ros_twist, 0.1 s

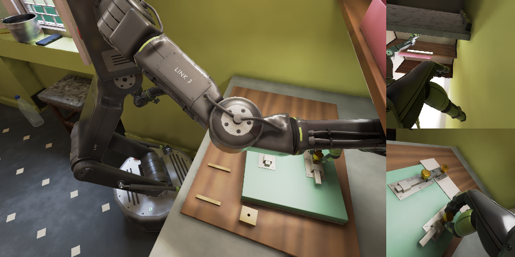R 436 -526 881, -1 -1 -100, 30 95 -1, 15, tips 11 32 123, 25 62 125, 5 63 124, -10 43 56, -22 42 51. L 228 188 798, 62 28 73, -45 89 3, 96, tips 15 12 123, 21 -106 124, 4 -106 125, -13 -107 122, -28 -104 102. Base. Camera -2 -711 1344, 24 65 -72, 92 -38 -3

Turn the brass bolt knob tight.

right_twist: {linear: {x: 0.000, y: -0.002, z: 0.003}, angular: {x: 0.00, y: 0.00, z: 0.00}}
right_gripper: {position: 0.000}
right_thumb: {thumb_x: 0.002, thumb_y: 0.009, thumb_z: -0.010}
right_index: {index_x: -0.006, index_y: -0.017, index_z: -0.010}
right_middle: {middle_x: 0.000, middle_y: -0.001, middle_z: -0.010}
right_ring: {ring_x: 0.000, ring_y: 0.000, ring_z: 0.000}
right_little: {little_x: 0.000, little_y: 0.000, little_z: 0.000}
left_twist: {linear: {x: 0.000, y: 0.000, z: 0.000}, angular: {x: 0.00, y: 0.00, z: 0.00}}
left_gripper: {position: 0.096}
left_thumb: {thumb_x: 0.000, thumb_y: 0.000, thumb_z: 0.000}
left_index: {index_x: 0.000, index_y: 0.000, index_z: 0.000}
left_middle: {middle_x: 0.000, middle_y: 0.000, middle_z: 0.000}
left_ring: {ring_x: 0.000, ring_y: 0.000, ring_z: 0.000}
left_little: {little_x: 0.000, little_y: 0.000, little_z: 0.000}
cmd_vel: {linear: {x: 0.000, y: 0.000}, angular: {z: 0.00}}
